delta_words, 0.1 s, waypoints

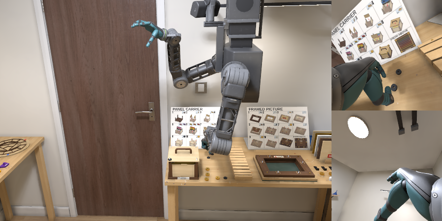R -125 157 1530, -61 34 -71, -48 -88 -1, 96, tips 15 -12 123, 21 106 124, 4 106 125, -13 107 122. L 256 950 1734, 0 100 1, 19 1 -98, 17, tips 17 -25 107, 17 -70 108, 6 -43 74, -10 -40 66. Base. Camera 992, -1 35 94, 100 3 0

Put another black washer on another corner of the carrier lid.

R right 0 tipaway 0t500500500 L right 3 down 13 away 3 tipaway 0 close 1t500500500i500500500m500500500r500500500 B500500500
